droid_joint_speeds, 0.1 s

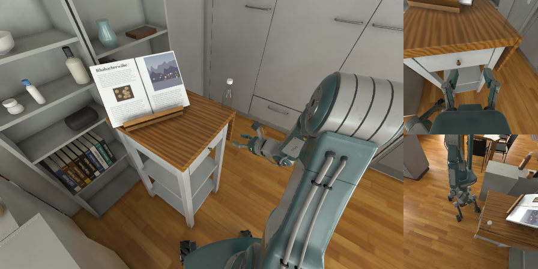R joints 32 26 131 102 60 20, 481 -87 922, 75 53 -39, 60 -80 6, 46. Camera 20 142 1482, 67 -10 -73, -15 -99 0

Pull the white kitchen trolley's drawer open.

[-0.19, 0.68, -0.29, 0.08, 0.18, -0.32, 0.38]
